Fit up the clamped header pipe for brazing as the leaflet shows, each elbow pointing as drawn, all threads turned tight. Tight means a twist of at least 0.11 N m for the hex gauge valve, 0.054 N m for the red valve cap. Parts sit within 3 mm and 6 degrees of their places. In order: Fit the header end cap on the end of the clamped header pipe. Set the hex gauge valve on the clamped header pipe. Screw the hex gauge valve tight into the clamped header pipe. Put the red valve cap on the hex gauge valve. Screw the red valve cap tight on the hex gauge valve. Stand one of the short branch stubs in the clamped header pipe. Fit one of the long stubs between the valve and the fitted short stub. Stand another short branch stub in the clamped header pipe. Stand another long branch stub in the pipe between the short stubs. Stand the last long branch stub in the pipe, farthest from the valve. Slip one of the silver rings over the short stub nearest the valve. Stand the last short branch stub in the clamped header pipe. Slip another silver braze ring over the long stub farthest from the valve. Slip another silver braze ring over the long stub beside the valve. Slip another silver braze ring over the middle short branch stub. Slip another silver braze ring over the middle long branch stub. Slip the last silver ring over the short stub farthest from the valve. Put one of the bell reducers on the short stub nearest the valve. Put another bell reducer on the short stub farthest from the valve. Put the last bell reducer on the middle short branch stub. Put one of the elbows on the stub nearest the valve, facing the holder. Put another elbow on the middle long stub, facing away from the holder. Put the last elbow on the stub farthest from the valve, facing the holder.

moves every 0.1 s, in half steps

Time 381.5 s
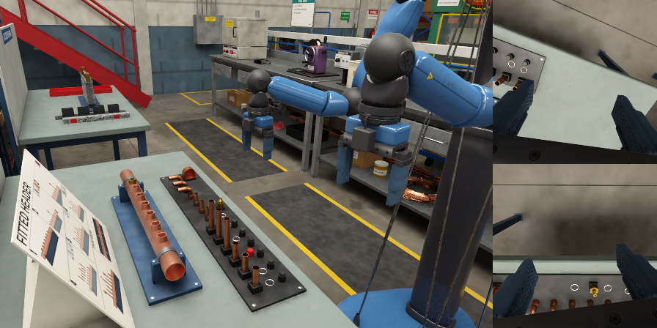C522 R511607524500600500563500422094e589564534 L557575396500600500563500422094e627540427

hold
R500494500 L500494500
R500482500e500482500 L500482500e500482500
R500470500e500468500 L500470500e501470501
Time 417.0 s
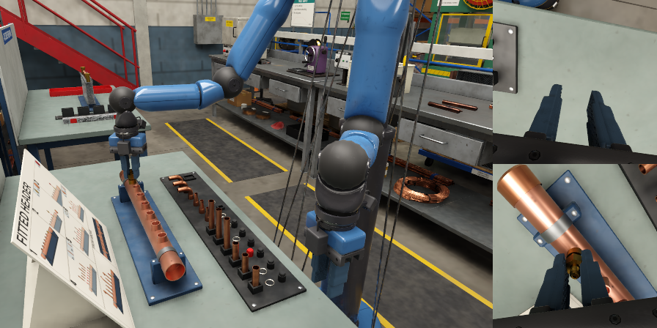C522 R416617497500600500599500489018e487550533 L539612376500600500546500411032e570564450

R500500500500612500500
R500500500500612500500
R500500500500614500500
R500500500500614500500
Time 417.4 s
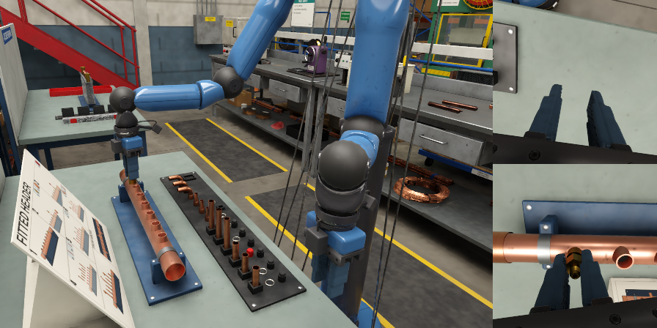C522 R417617497500600500555500417018e487551533 L539612376500600500546500411032e570564450

R499500499500614500500
R500500500500614500500
R500500500500612500500
R500500500500614500500
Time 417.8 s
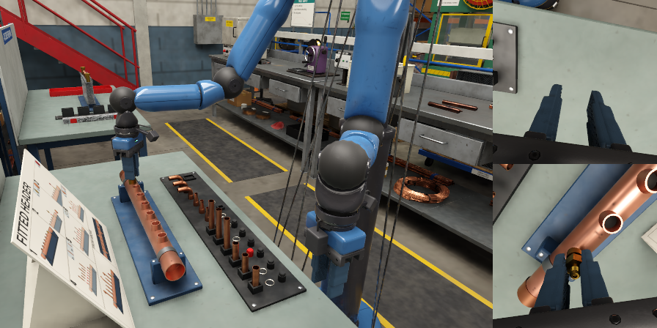C522 R417617497500600500472500404018e488551533 L539612376500600500546500411032e570564450

R500500500500614500500
R500500500500614500500
R499500501500614500500
R499500501500614500500
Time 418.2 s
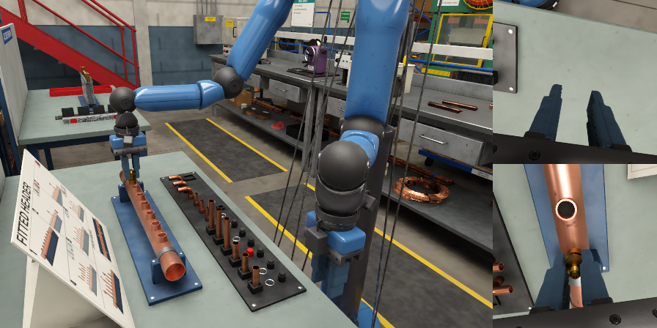C522 R416617496500600500408500460018e488551533 L539612376500600500546500411032e570564450

R499500501500614500500
R499500501500612500500
R499500501500612500500
R500500500500614500500
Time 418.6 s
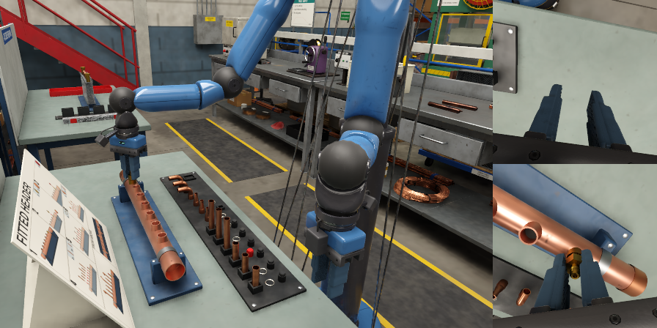C522 R416617496500600500406500534018e487550533 L539612376500600500546500411032e570564450

R500500500500606500500
R500500500500566500500
hold
hold
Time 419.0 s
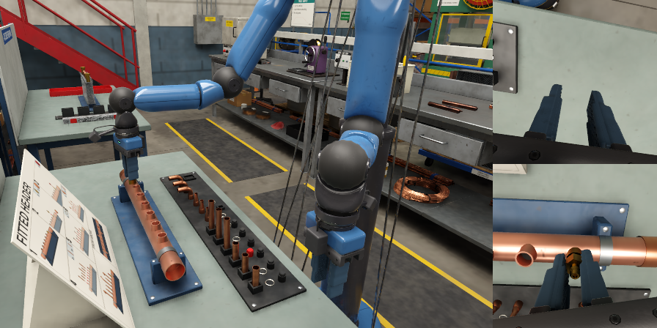C522 R416617496500600500435500576018e487550532 L539612376500600500546500411032e569564450

hold
R501500501499500499510
hold
R501500501500500500500
hold
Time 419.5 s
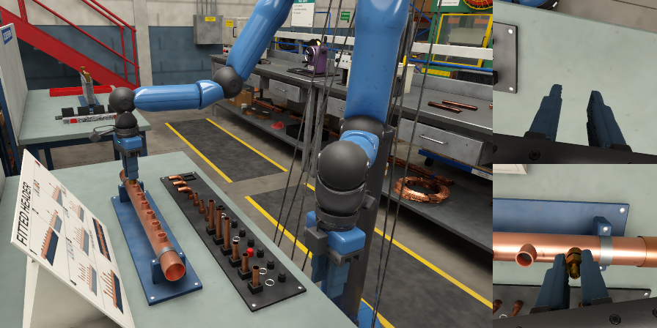C522 R416617496500600500435500576018e487550533 L539612376500600500546500411032e570564450

hold
hold
R500498500500474500500
R500498500500428500500
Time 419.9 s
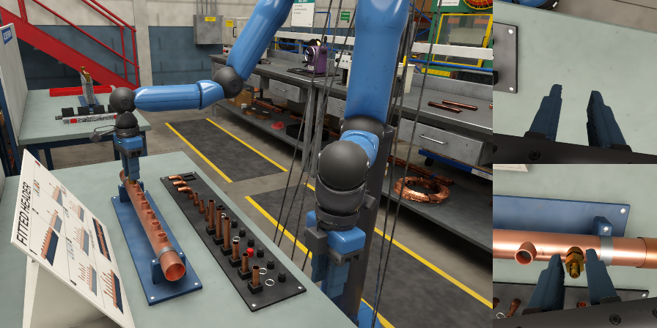C522 R416617497500600500433500574028e487551533 L539612376500600500546500411032e570564450

R500500500500396500500
R500500500500388500500
R500498500500388500500
R500498500500386500500
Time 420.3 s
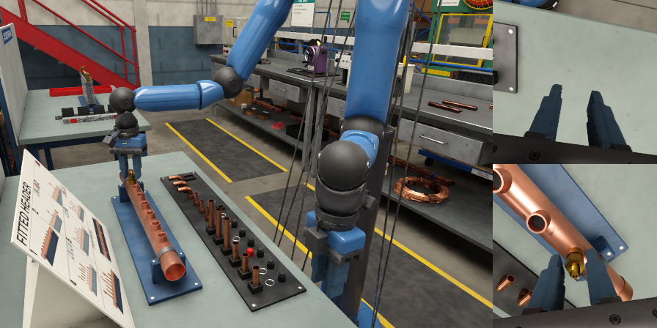C522 R416617497500600500400500506028e487550533 L539612376500600500546500411032e570564450

R500500500500386500500
R500500500500386500500
R500500500500386500500
R500500500500386500500
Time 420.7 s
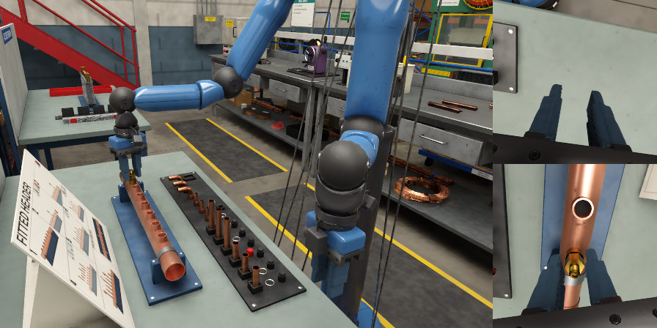C522 R416617497500600500440500420028e487551533 L539612376500600500546500411032e570564450

R500500500500386500500
R501500501500388500500
R501498501500388500500
R500498500500386500500
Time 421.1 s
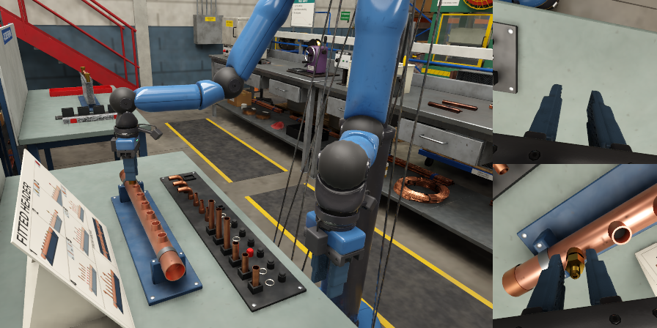C522 R416617497500600500522500402028e488551533 L539612376500600500546500411032e570564450

R500500500500386500500
R500500500500386500500
R500500500500386500500
R500498500500386500500
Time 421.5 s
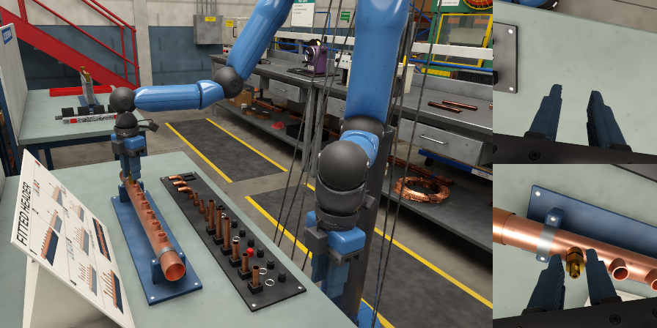C522 R416617497500600500589500454028e487551533 L539612376500600500546500411032e570564450

R500498500500386500500
R500500500500388500500
R501500501500386500500
R501500501500386500500
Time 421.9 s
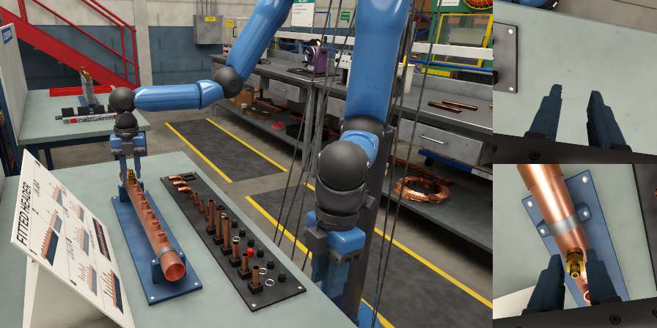C522 R416617497500600500596500529028e487550533 L539612376500600500546500411032e570564450

R500500500500386500500
R500498500499386501500
R500498500499412501500
R500500500500460500500
